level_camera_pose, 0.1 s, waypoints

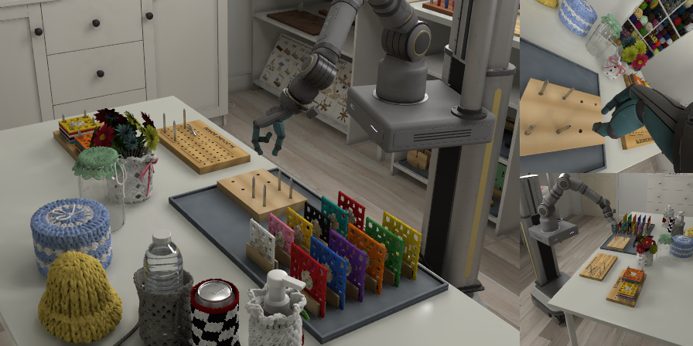R 27 714 1521, 0 100 0, -100 0 6, 10, tips 13 23 105, 13 55 105, 5 36 62. Base. Camera 828, 1 45 89, 100 -1 0
R507678630500600500400500506010t500500500i500500500m500500500 B500500500

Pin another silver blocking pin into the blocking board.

R514685623500600500400500505010i500500501m500500499
